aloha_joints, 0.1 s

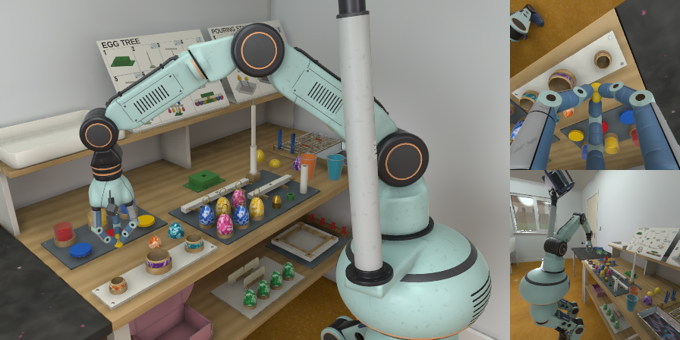R joints -50 40 74 -9 60 24, 369 455 137, -1 -2 -100, 86 50 -1, 9, tips 0 -11 146, 12 7 146, -12 7 146. Torso joints 210. Base. Camera -432 883 679, 62 -68 -41, -74 -67 0
[-0.870, 0.702, 1.299, -0.163, 1.048, 0.420, 0.07, 0.000, -0.011, 0.146, 0.012, 0.007, 0.146, -0.012, 0.007, 0.146, 0.210, 0.000, 0.000, 0.000]

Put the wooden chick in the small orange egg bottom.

[-0.881, 0.781, 1.263, -0.166, 0.997, 0.440, 0.00, 0.000, -0.007, 0.145, 0.007, 0.004, 0.143, -0.007, 0.004, 0.143, 0.210, 0.000, 0.000, 0.000]
